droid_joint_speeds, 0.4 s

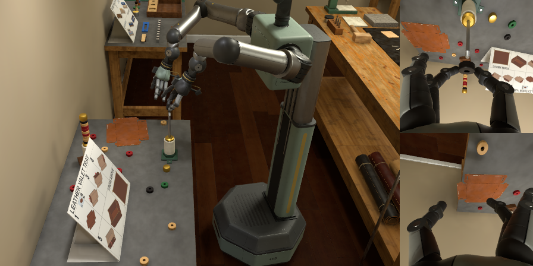R joints 92 56 -106 108 -58 -21 42, 591 -281 183, 41 4 -91, -9 100 0, 79, tips 0 -49 145, 23 102 130, 0 47 147, -23 103 129. L joints 114 17 -113 115 -70 -18 96, 560 48 294, 53 0 -85, 2 100 1, 27, tips 0 24 145, 23 -77 146, 0 -21 146, -23 -77 146. Torso joints 811. Base. Camera 799 1618 1291, -19 -79 -59, -98 21 4

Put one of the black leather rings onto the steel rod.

[0.00, 0.00, 0.00, 0.00, 0.00, 0.00, 0.00, 0.37, 0.000, 0.000, 0.000, 0.000, 0.000, 0.000, 0.000, 0.000, 0.000, 0.000, 0.000, 0.000, -0.09, -0.02, -0.05, -0.03, 0.04, -0.10, -0.02, 0.90, 0.000, 0.000, 0.000, 0.000, 0.000, 0.000, 0.000, 0.000, 0.000, 0.000, 0.000, 0.000, 0.000, 0.000, 0.000, 0.000]
